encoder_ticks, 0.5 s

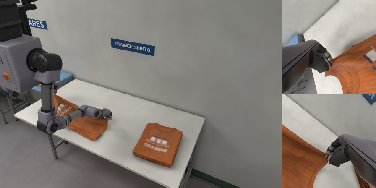R joints -21 -1 99 0 -28 0, 388 -267 893, 23 0 -97, 97 0 23, 0, tips 16 45 121, 21 59 125, 5 58 124, -11 53 122, -30 54 109. L joints 1 12 92 11 -72 1, 432 345 917, -28 0 -96, -96 -1 28, 0, tips 15 -43 122, 21 -58 125, 5 -57 125, -11 -53 122, -29 -53 109. Torso joints 660. Base. Camera -583 -1060 1900, 76 38 -53, 46 -89 2
1809,2041,3180,2044,1727,2046,0,16,45,121,21,59,125,5,58,124,-11,53,122,-30,54,109,2057,2181,3098,2177,1228,2060,0,15,-43,122,21,-58,125,5,-57,125,-11,-53,122,-29,-53,109,660,0,0,2048

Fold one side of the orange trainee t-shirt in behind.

1759,2038,3154,2039,1836,2046,0,19,66,110,20,42,118,5,52,122,-11,53,122,-30,54,109,2031,2183,3125,2175,1245,2065,0,19,-67,110,20,-41,118,5,-48,121,-11,-52,122,-30,-53,109,660,0,0,2048
